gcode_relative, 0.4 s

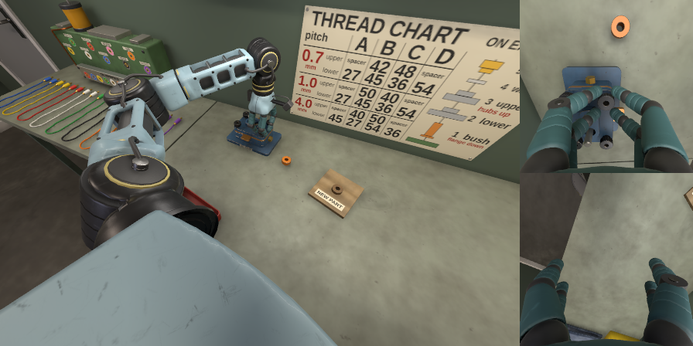R 377 -251 269, -2 1 -100, 66 75 -1, 112, tips 19 -66 131, 19 66 131, -19 66 131, -19 -66 131. L 459 418 92, 0 0 -100, -95 -30 0, 11, tips 18 14 131, 19 -13 131, -19 -16 131, -19 13 131. Base. Head 47 52. Camera 105 53 515, 41 44 -79, 73 -68 0

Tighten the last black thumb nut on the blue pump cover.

T1 G91 G1 X-0.6 Y1.3 Z0.5
T2 G91 G1 X-0.7 Y1.0 Z0.3 A-0.1 B0.1 C51.0 S11.0
T2 M100 (middle) 0.0 2.4 0.1
M100 (base) 0.1 0.0 0.1
